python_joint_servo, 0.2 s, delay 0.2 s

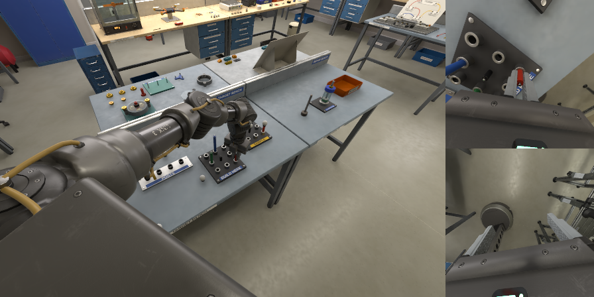R joints -24 120 15 119 -65 18 133, 391 -498 374, 0 0 -100, 0 -100 0, 110. L joints 74 12 -119 32 -58 17 -61, 642 288 60, 0 0 -100, -1 -100 0, 12. Torso joints 934. Base. Head 32 49. Camera 117 41 777, 56 35 -75, 52 -85 0
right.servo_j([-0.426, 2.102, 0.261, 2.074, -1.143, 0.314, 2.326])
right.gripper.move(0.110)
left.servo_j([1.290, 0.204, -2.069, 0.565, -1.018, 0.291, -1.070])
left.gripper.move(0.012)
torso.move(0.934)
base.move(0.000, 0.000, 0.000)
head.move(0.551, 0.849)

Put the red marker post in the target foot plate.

left.servo_j([1.289, 0.206, -2.070, 0.565, -1.017, 0.292, -1.072])
left.gripper.move(0.022)
head.move(0.549, 0.849)
